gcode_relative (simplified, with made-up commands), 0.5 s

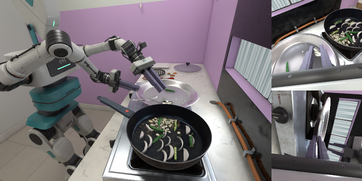R 562 53 142, 96 0 -27, 27 0 96, 6. L 708 -32 198, 69 -32 -65, -42 -91 1, 21. Camera 772 -614 487, -28 85 -45, 96 28 -6

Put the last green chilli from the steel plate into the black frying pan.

T1 G91 G1 X0.0 Y0.0 Z0.0 A0.0 B0.0 C0.0 S0.4
T2 G91 G1 X8.9 Y111.0 Z-12.1 A1.4 B2.0 C9.5 S24.4
